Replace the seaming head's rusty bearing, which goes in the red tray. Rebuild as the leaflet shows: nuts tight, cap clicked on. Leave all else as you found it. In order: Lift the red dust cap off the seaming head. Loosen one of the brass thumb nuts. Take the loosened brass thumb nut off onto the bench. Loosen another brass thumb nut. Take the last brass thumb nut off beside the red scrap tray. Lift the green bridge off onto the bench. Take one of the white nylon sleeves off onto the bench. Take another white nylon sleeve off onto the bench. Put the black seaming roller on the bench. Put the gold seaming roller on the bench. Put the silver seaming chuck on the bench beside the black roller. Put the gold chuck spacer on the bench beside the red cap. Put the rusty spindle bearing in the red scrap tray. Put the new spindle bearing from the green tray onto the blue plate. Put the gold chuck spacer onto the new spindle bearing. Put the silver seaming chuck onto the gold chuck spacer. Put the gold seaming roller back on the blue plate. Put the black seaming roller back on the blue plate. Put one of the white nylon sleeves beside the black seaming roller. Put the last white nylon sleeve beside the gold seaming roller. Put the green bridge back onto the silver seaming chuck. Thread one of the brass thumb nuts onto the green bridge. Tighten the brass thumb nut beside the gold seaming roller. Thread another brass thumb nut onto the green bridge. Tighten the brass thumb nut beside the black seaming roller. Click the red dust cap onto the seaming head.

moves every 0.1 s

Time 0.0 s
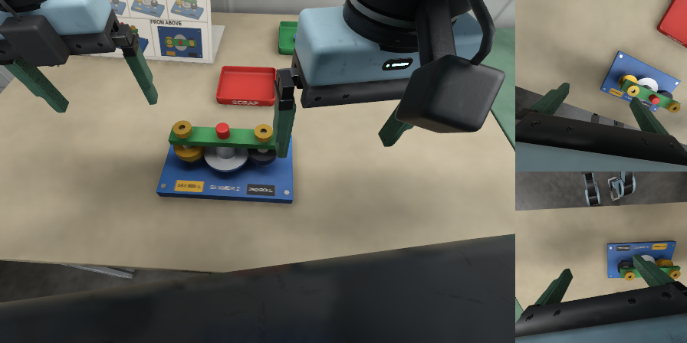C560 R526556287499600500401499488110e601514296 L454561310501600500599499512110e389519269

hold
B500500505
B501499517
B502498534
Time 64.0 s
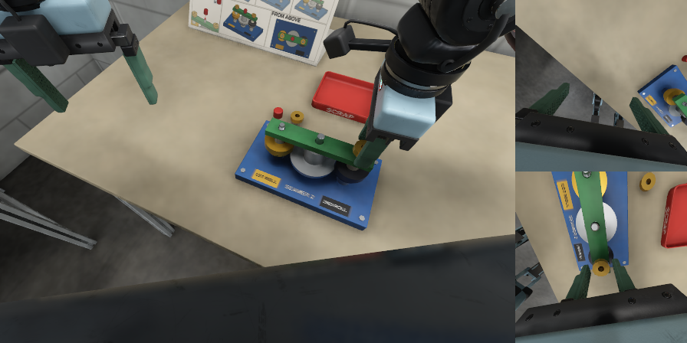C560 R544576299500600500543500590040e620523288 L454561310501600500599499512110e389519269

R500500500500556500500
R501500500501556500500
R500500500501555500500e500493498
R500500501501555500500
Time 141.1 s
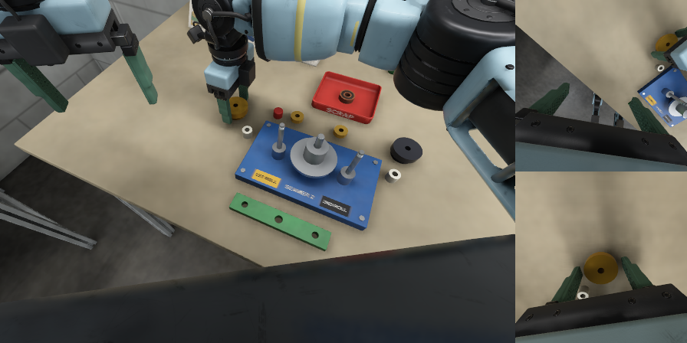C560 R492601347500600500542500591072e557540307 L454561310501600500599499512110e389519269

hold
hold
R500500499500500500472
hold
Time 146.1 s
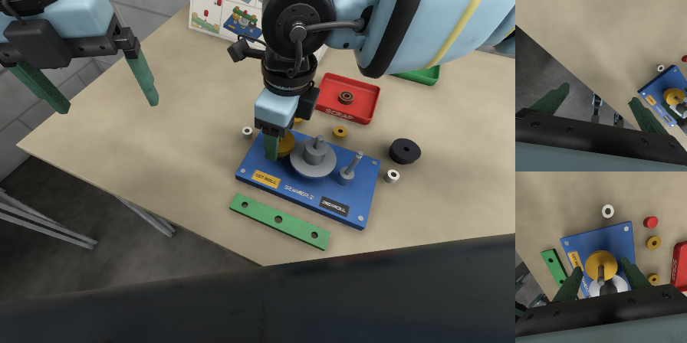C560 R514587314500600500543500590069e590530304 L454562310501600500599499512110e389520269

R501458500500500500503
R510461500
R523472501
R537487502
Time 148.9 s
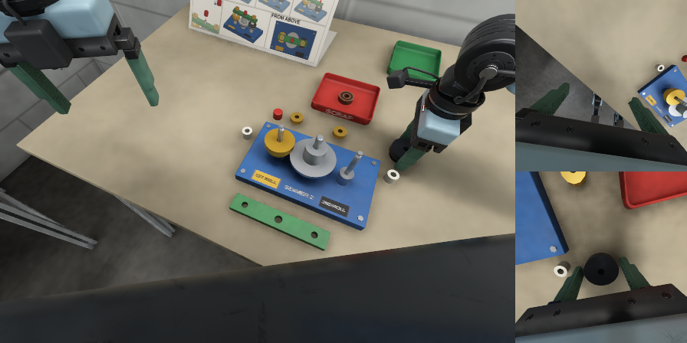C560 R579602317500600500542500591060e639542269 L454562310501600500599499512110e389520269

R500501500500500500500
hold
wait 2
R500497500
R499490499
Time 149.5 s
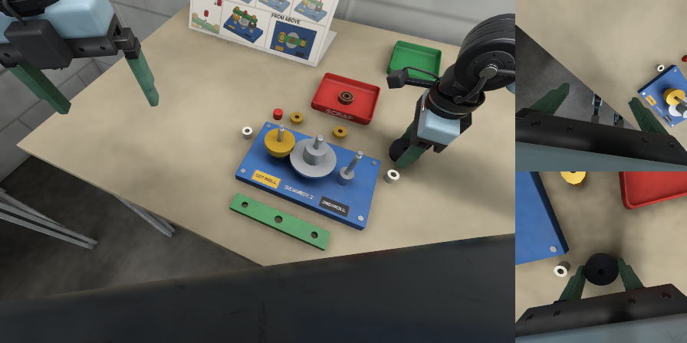C560 R579602317500600500542500591056e639542269 L454562310501600500599499512110e389520269

R492474496e499489502
R482461492e494484508
R472457488
R466461484
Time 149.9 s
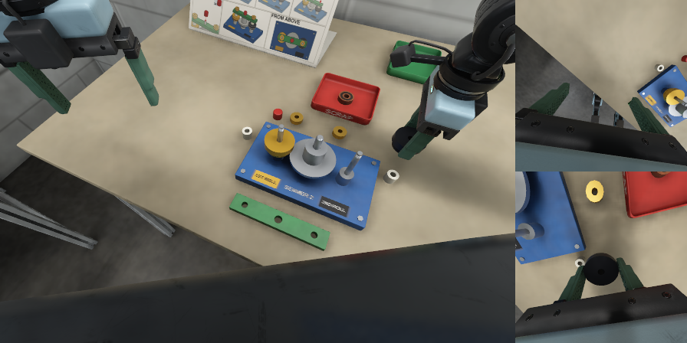C560 R572589314500600500542500591055e636537272 L454562310501600500599499512110e389520269

R462466481
R460470480
R458474480e475480524
R458479480
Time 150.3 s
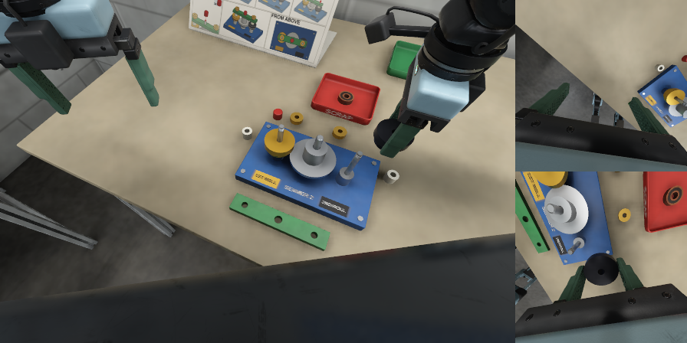C560 R555575305500600500542500591055e627529282 L454562310501600500599499512110e389520269

R466489484
R477498489
R488502494
hold
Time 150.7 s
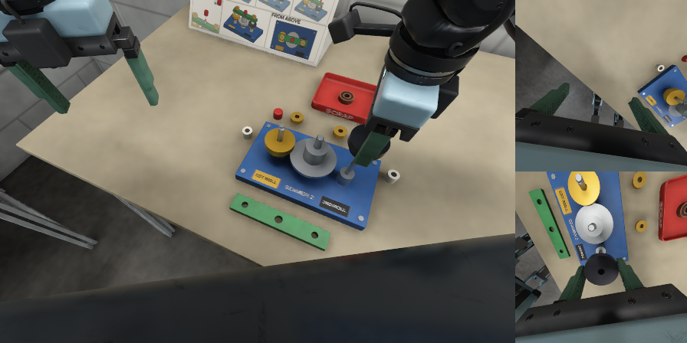C560 R544573300500600500542500591055e619526289 L454562310501600500599499512110e389519269

hold
hold
R501502501
R501505501
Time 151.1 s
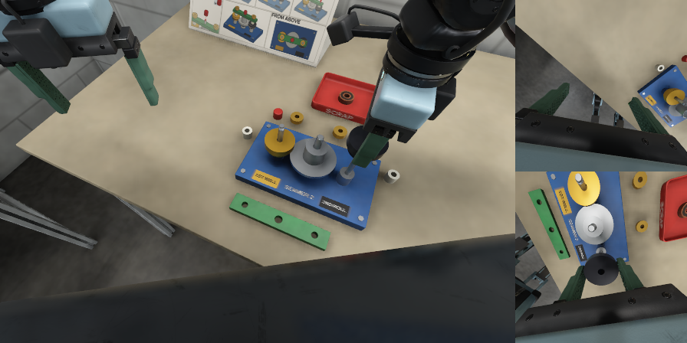C560 R544574300500600499542500591055e620526289 L454562310501600500599499512110e389519269

R500507500
R500509500501500500500
R500518500
R500527500
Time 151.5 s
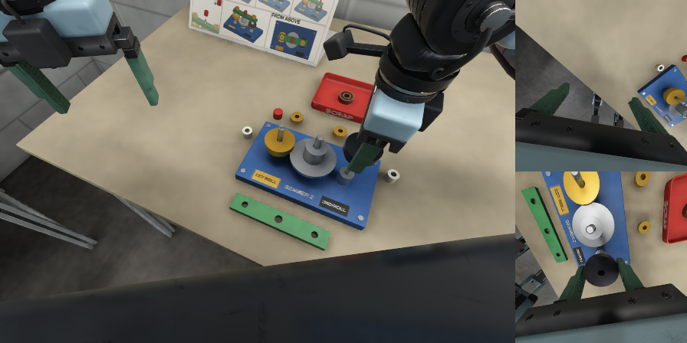C560 R544579300500600501542499591055e620529289 L454562310501600500599499512110e389520270

R501533500e501513502
R501535500e501513501
R500519500
R501509500
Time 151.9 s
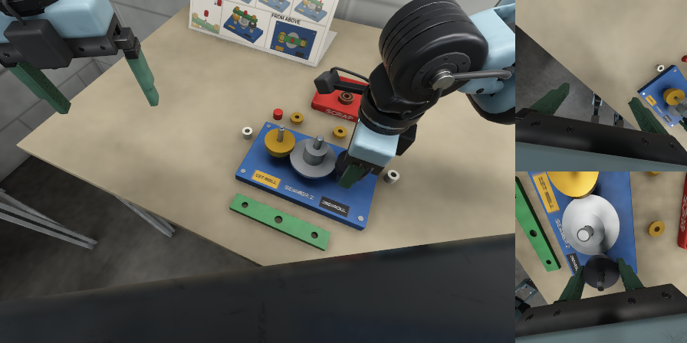C560 R544591300500600500542500591055e620534290 L454562310501600500599499512110e389520269

R501503500
hold
hold
R500501500
R501503500
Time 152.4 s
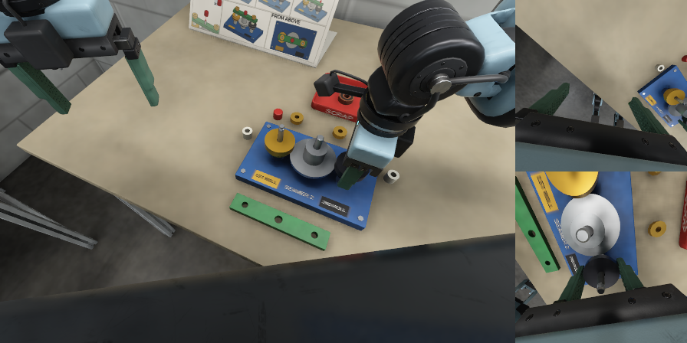C560 R544592300500600500542500591056e620535290 L454562310501600500599499512110e389520269

R501504500
R501503500
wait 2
R500499500500500500500
hold
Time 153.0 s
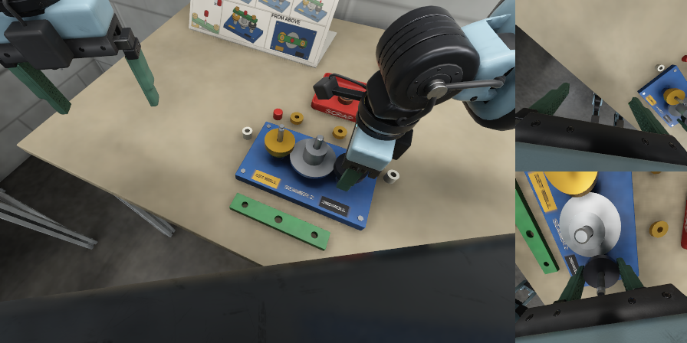C560 R544593300499600501542500591056e620535289 L454562310501600500599499512110e389520269

hold
hold
R500500500500500500514
hold
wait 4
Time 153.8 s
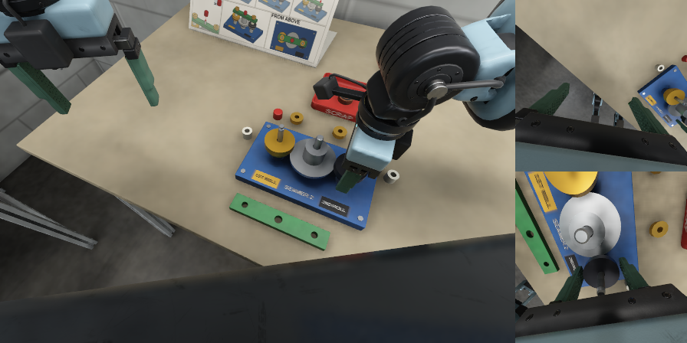C560 R544593300499600501542500591069e620535289 L454562310501600500599499512110e389520269

R500499500
R500487500
R500471501
R500461500499500499500
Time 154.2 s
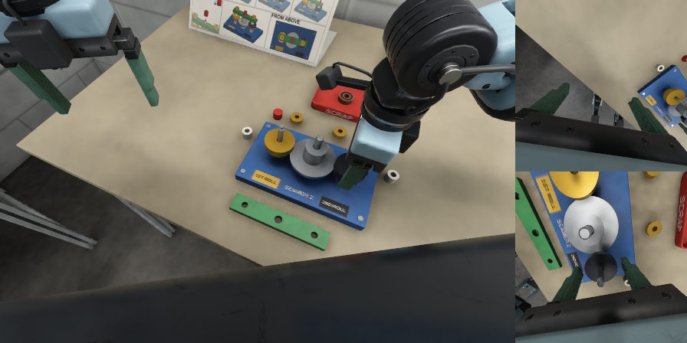C560 R544587300499600501542500591070e620533289 L454562310501600500599499512110e389520269

R501458500499500499468
R509472501
R521490502e517497485
R533511504e526506477
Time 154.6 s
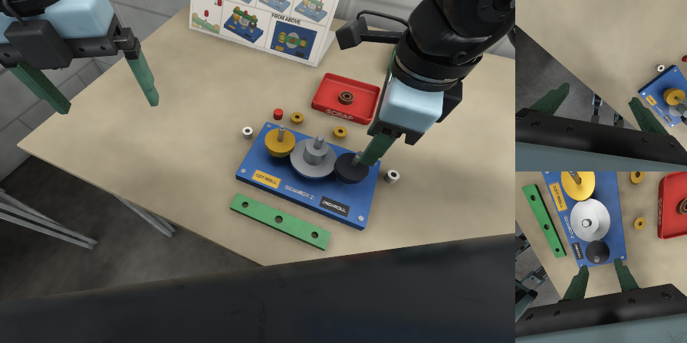C560 R549575300500600500542500591039e624528286 L454562310501600500599499512110e389520269

R540526505
R541536505
R537539504
R526536502
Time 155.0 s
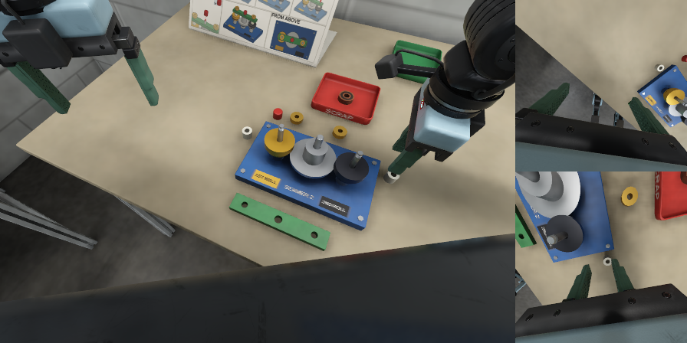C560 R565589302500600500542500591038e636536273 L454562310501600500599499512110e389519269

R515529501
R507517501
R502507500
R500501500
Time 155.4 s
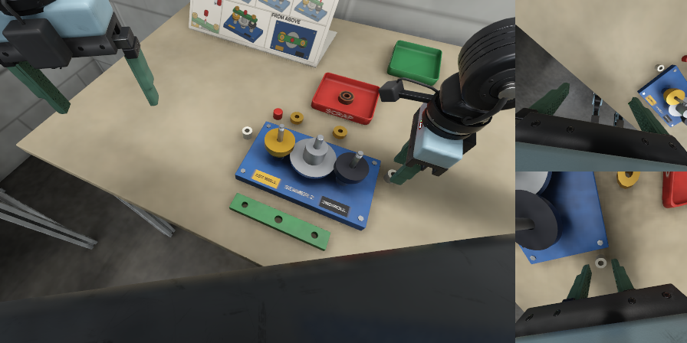C560 R569597303500600500542500591038e638540270 L454562310501600500599499512110e389519269

hold
hold
R500506501
R500514501
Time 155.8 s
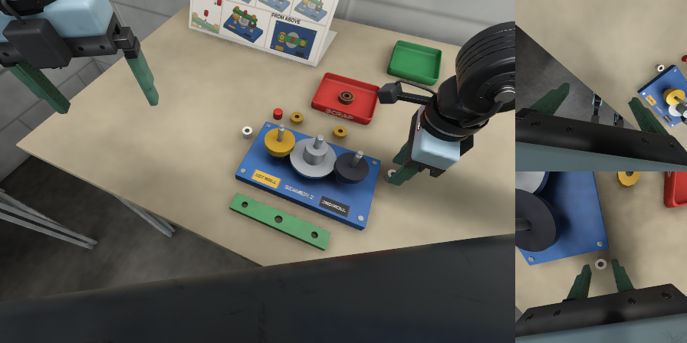C560 R569599303500600500542500591038e638540270 L454562310501600500599499512110e389519269

R500515500
R500512500
R500507500
hold
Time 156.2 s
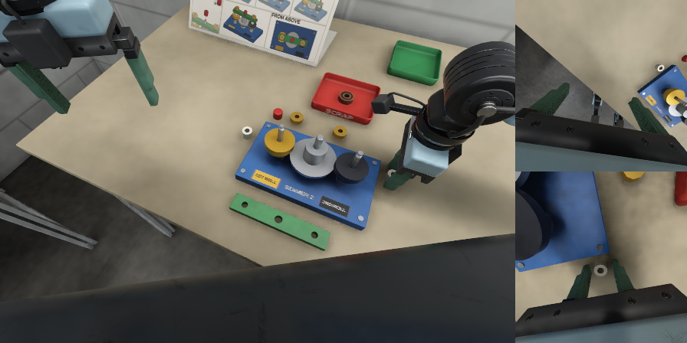C560 R569603303500600500542500591038e638542270 L454562310501600500599499512110e389519269

hold
R500500500500500500472
hold
R500501500
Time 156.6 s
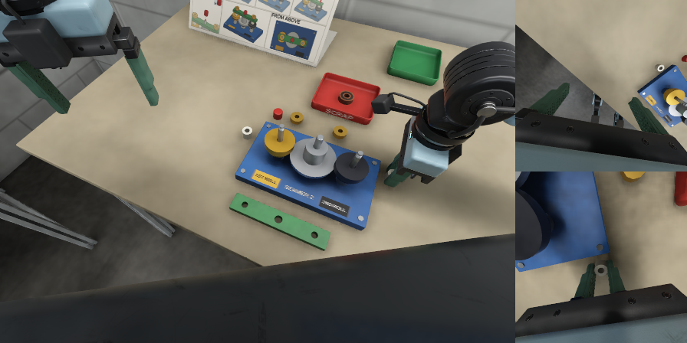C560 R569603303500600500542500591021e638542270 L454562310501600500599499512110e389519269

hold
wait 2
R500496500
R498489500
R492474499e497488505
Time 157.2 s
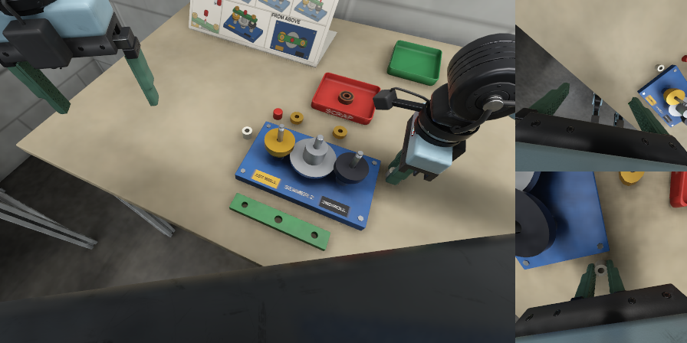C560 R569600303500600500542500591021e638541270 L454562310501600500599499512110e389520269

R485460498e492481511
R476454497500500500500
R468456496
R463460496
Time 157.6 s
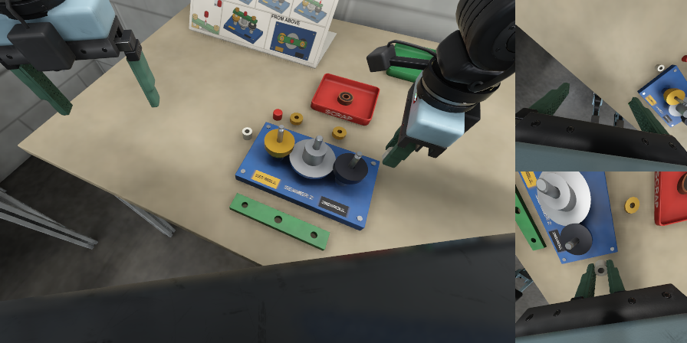C560 R557581302500600500542500591021e632534278 L454563310501600500599499512110e389520270

R461464496
R466474496e473479522
R475485497e479486515
R487493498e488494508
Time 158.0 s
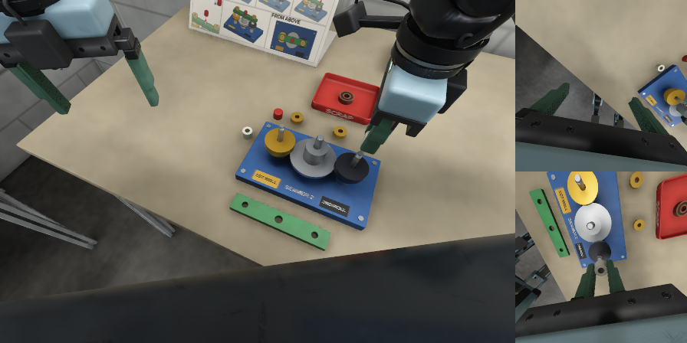C560 R545571300500600500542500591021e620525288 L454562310501600500599499512110e389519269

hold
R500500500
hold
R500501500
R500506500
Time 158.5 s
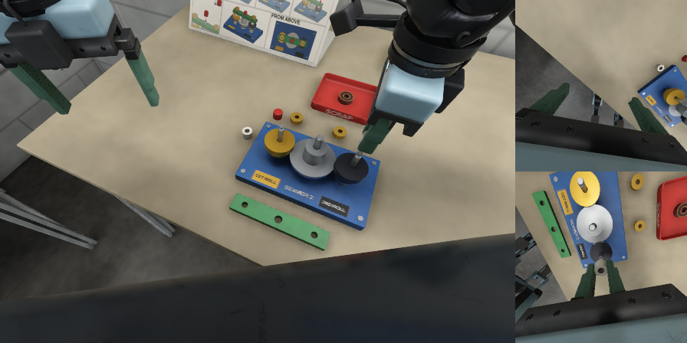C560 R544571300500600500542500591021e619525288 L454562310501600500599499512110e389520269

R501512500
R501512500
R501510500
R500509500
